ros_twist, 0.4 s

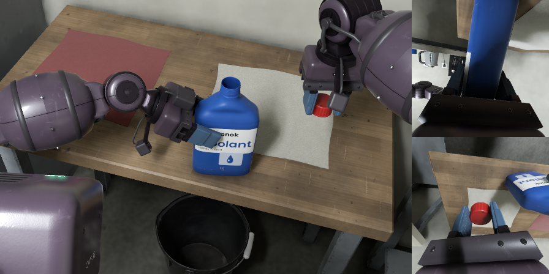R 767 -212 966, 1 -1 -100, -28 96 -1, 38. L 743 -28 876, 21 -89 -42, 97 23 -1, 57. Camera 129 -145 1519, 67 14 -73, 26 -97 5

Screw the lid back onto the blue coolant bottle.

right_twist: {linear: {x: -0.021, y: 0.161, z: 0.108}, angular: {x: 0.00, y: 0.00, z: 0.00}}
right_gripper: {position: 0.030}
left_twist: {linear: {x: 0.000, y: 0.000, z: 0.000}, angular: {x: 0.00, y: 0.00, z: 0.00}}
left_gripper: {position: 0.051}
